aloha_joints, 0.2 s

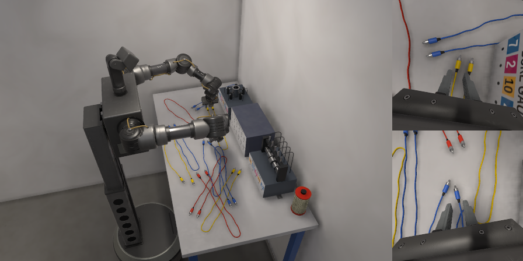R joints 91 6 -126 80 -30 21 -116, 528 21 64, -14 44 -89, 95 31 0, 25. L joints 89 20 -123 68 -79 -7 48, 597 368 62, 2 45 -89, 100 -4 0, 26. Torso joints 939. Base. Camera 145 -1315 1413, 15 72 -67, 97 -24 -4
[1.548, 0.348, -2.139, 1.182, -1.376, -0.127, 0.845, 0.24, 1.593, 0.100, -2.200, 1.394, -0.521, 0.363, -2.022, 0.23, 0.939, 0.000, 0.000, 0.000]

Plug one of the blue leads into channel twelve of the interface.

[1.548, 0.348, -2.139, 1.185, -1.377, -0.128, 0.847, 0.24, 1.593, 0.078, -2.212, 1.366, -0.525, 0.391, -2.050, 0.23, 0.939, 0.000, 0.000, 0.000]
